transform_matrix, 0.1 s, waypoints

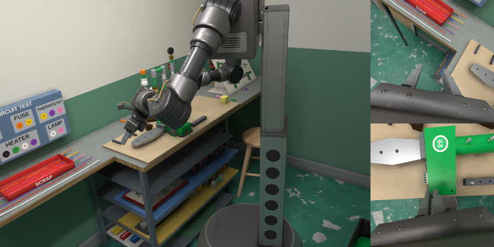R 359 -91 106, 20 -8 -98, -24 -97 3, 8. L 480 290 186, 57 0 -82, 0 -100 0, 50. Base. Camera -134 1411 797, 27 -87 -41, -96 -26 -8
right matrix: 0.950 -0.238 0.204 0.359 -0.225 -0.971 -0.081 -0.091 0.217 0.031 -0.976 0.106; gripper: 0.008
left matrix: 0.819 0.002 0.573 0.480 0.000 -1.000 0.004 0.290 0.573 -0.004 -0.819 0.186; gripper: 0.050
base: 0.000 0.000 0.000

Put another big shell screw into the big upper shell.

right matrix: 0.950 -0.238 0.200 0.359 -0.224 -0.970 -0.089 -0.092 0.215 0.040 -0.976 0.099; gripper: 0.000
left matrix: 0.819 -0.008 0.573 0.480 -0.009 -1.000 -0.001 0.289 0.573 -0.004 -0.819 0.186
